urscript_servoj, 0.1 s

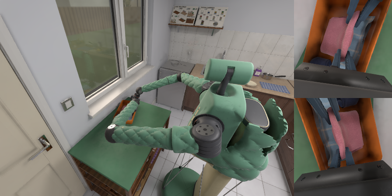R joints 67 55 -87 94 85 -44 -73, 845 -301 843, 31 42 -85, 88 21 42, 15. L joints 74 11 -99 88 43 -64 18, 815 -205 846, 50 -18 -85, -84 -34 -42, 14. Torso joints 752. Base. Camera 178 721 1824, 34 -74 -58, -90 -43 2
servoj([1.1624, 0.9664, -1.5151, 1.6386, 1.4859, -0.7750, -1.2690]) # right
rq_move(219) # right
servoj([1.2828, 0.1919, -1.7214, 1.5414, 0.7448, -1.1217, 0.3114]) # left
rq_move(221) # left
set_torso([0.752])
set_base([0.000, 0.000, 0.0000])

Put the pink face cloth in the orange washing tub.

servoj([1.1621, 0.9662, -1.5142, 1.6369, 1.4890, -0.7751, -1.2718]) # right
rq_move(170) # right
servoj([1.2834, 0.1911, -1.7210, 1.5400, 0.7464, -1.1224, 0.3102]) # left
rq_move(161) # left
set_base([0.000, 0.000, 0.0001])
